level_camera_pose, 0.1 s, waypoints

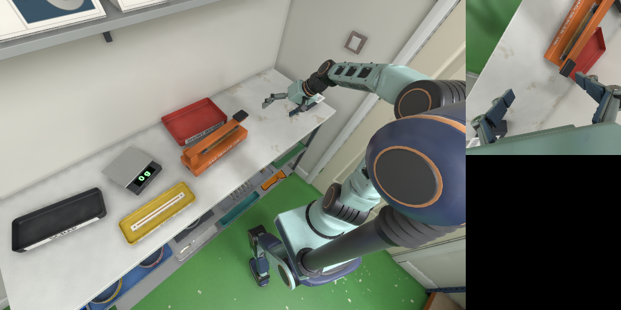R 237 650 692, -41 88 26, -91 -39 -11, 138. Base. Camera 873, 5 82 57, 100 -6 0
R559662423459588526409461489138 B500500500

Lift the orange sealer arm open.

R544665426442577526425437522138
